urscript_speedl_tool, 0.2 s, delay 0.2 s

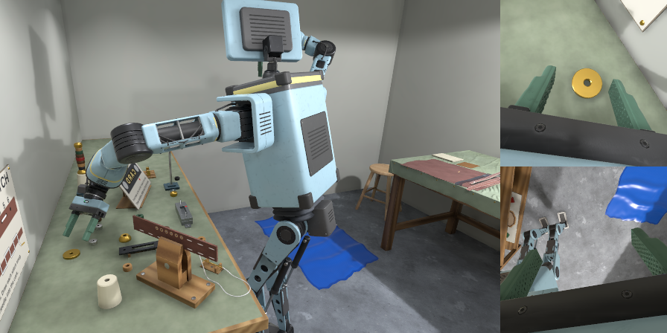R 86 82 1735, 0 100 0, 54 0 84, 110. L -549 558 891, -21 70 -68, -95 1 30, 66. Base. Camera 625, 1 33 94, 100 -2 0

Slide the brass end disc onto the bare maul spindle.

speedl(in_tool([0.000, 0.000, 0.000, 0.00, 0.00, 0.00]), a=5) # right
rq_move(0) # right
speedl(in_tool([-0.029, 0.002, 0.093, 0.00, 0.00, 0.00]), a=5) # left
rq_move(102) # left
set_base([0.000, 0.000, 0.00])
